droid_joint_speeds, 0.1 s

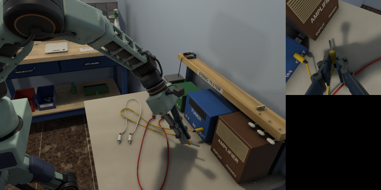R joints 46 48 56 110 -95 54 -72, 603 -145 889, 40 -40 -83, -70 -71 0, 12. Torso joints 321. Camera 302 -615 1390, 26 81 -53, 95 -31 1

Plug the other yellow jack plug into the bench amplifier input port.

[0.50, -0.16, 0.15, 0.18, -0.01, -0.60, -0.79, 1.00, -0.011]
